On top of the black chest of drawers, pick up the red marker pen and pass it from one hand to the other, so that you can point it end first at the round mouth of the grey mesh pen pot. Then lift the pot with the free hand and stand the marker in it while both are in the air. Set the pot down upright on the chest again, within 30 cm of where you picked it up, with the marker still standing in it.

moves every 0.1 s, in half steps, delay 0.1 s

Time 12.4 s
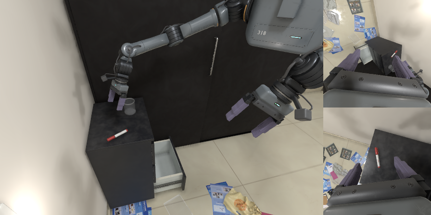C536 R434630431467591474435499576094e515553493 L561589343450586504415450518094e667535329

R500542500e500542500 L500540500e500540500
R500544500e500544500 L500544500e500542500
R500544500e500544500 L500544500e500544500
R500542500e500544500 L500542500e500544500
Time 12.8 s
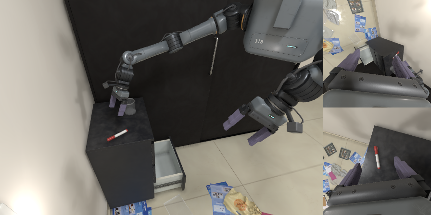C536 R434640431467591474435499576094e515563493 L561599343450586504415450518094e667544329

R500542500e500544502 L500542500e500544500
R500544500e500544500 L500544500e500544500
R500542500e500542500 L500542500e500544500
R500542500e500542500 L500542500e500542500
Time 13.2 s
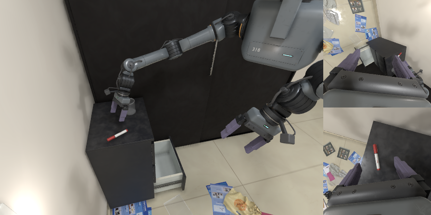C536 R434650431468591474435499576094e515573493 L561608343450586504415450518094e667554329

R500542500e500542500 L500542500e500542500
R500540500e500542500 L500540500e500540500
R500542500e500542500 L500542500e500542500
R500542500e500542500 L500542500e500542500
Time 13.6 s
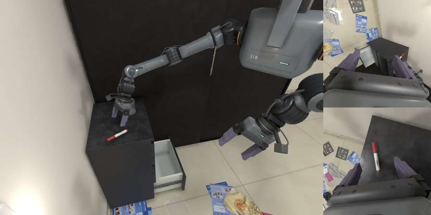C536 R434659431467591474435499576094e515582493 L561617343450586504415450518094e667563329

R500540500e500542502 L500540500e500542500
R500538500e500542502 L500536500e498540500
R500532500e498538504 L500532500e498536500
R500524500e498530504 L500524500e498528500
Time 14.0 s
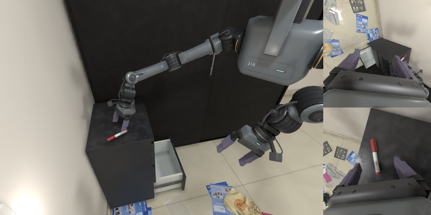C536 R434668431467591474435499576094e515592493 L561626343450586504415450518094e667573329

R500516500e500520502 L500518500e500518500
R498510500 L498510500e500508500
Le502504500
hold
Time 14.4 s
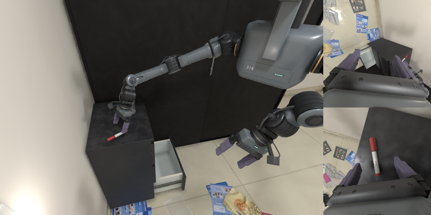C536 R434671431467591474435499576094e515596494 L561629343450586504415450518094e667577328

hold
R502518498500500500472
R500536494
R502542492500502500500
R500538492
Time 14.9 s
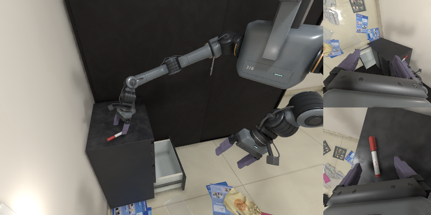C536 R434675430468591474435499576094e516597491 L561629343450586504415450518094e667577329

R500532496 L500500500
R500524496500500502500
R500512498
R500504500
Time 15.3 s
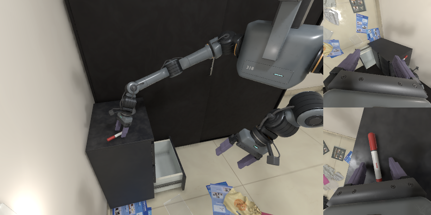C536 R434682429467591474436499577066e517599487 L561629343450586504415450518094e667577329

hold
hold
R500504500500502500460
R500504500500502500460
R500502500502500500460
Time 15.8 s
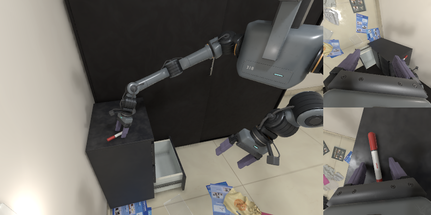C536 R434682429467591474436499577066e517599487 L561629343450586504415450518094e667577328

R498502500502500502460
R496502504502502502460
R496502506500502502464
R496502506
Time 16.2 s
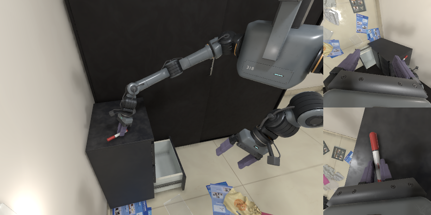C536 R434682428467591474436499577016e517599487 L561629343450586504415450518094e667577328

hold
hold
hold
R504478496500498500500 L494500496500500500460
R509454490498496500500 L488500493500500500460
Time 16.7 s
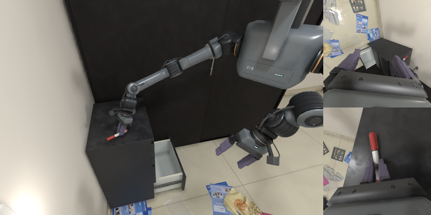C536 R434682429466590474437499577015e517600488 L561629343450586504415450518094e667577329

R526448469494486500500 L484500491500500500460
R547458446488476501500 L481502489
R565474431484472501500 L479502487500500500461
R572488424484470501500 L475502487
